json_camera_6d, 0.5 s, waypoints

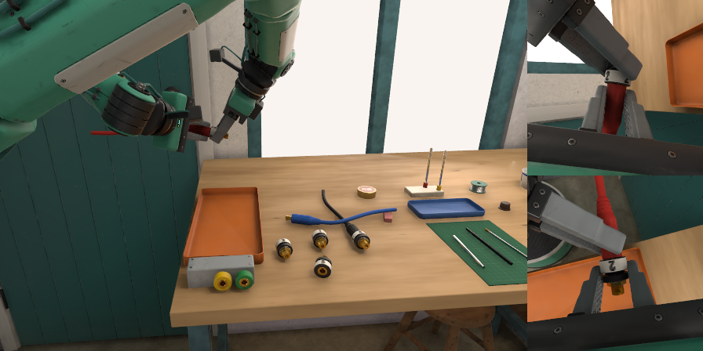R -99 -94 817, -55 67 49, 7 -55 83, 28. L -135 -99 812, 46 7 89, -19 98 2, 21. Camera 1208, -1 -93 -36
{"right": {"position": [-0.099, -0.094, 0.817], "rotation": [-0.832, -0.490, -0.259, 0.067, -0.552, 0.831], "gripper": 0.028}, "left": {"position": [-0.135, -0.099, 0.812], "rotation": [0.870, 0.177, -0.461, -0.189, 0.982, 0.021], "gripper": 0.021}}

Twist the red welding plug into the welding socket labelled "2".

{"right": {"position": [-0.096, -0.094, 0.818], "rotation": [-0.835, -0.489, -0.253, 0.069, -0.548, 0.833], "gripper": 0.000}, "left": {"position": [-0.137, -0.097, 0.810], "rotation": [0.859, 0.227, -0.459, -0.195, 0.974, 0.117], "gripper": 0.000}}
